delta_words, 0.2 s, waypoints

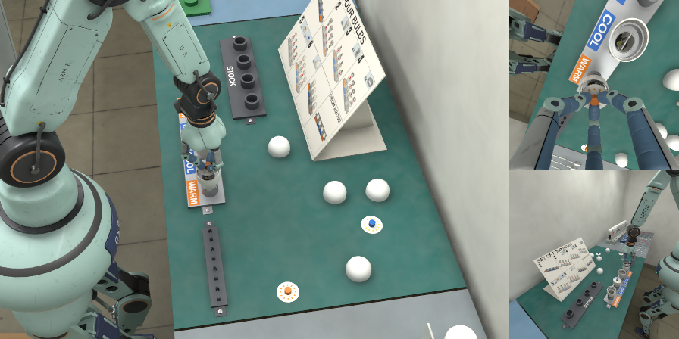R -132 1150 929, 0 100 0, 99 0 16, 10, tips 0 -13 146, 12 7 147, -11 7 146. Base. Camera 1265, -2 78 62, 100 2 0

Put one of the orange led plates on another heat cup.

R left 2 down 16 tipaway 0 close 10t500505498i492496496m507498497 B500500500
